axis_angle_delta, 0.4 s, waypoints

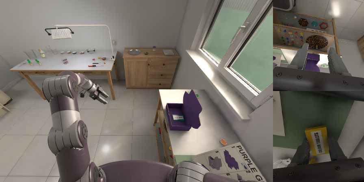R -177 -652 47, -12 -3 -99, 35 -94 -1, 44. L 535 230 250, 7 -49 -87, 100 5 5, 50. Base. Camera 22 -2 826, 72 0 -69, 1 -100 0

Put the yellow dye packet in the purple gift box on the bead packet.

right position: 4.7 -0.9 9.2; rotation: 0.12 0.32 0.94 32.4; gripper: 4.2
left position: 0.0 0.1 0.0; rotation: -0.85 0.53 -0.05 0.2
base: 0.0 0.0 0.0
